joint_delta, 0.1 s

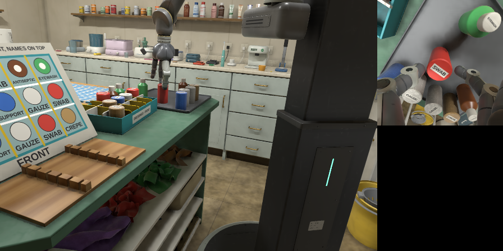R joints -33 56 12 93 -28 38 40, 492 385 895, 0 0 -100, 100 9 0, 55, tips 0 -41 175, 30 124 158, 0 38 178, -30 124 157. Torso joints 911. Base. Camera -705 506 1109, 93 -19 -33, -19 -98 5

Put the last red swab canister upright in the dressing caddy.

R502506503499493493509501i500501499m500500500r500499500 T501 B500500500
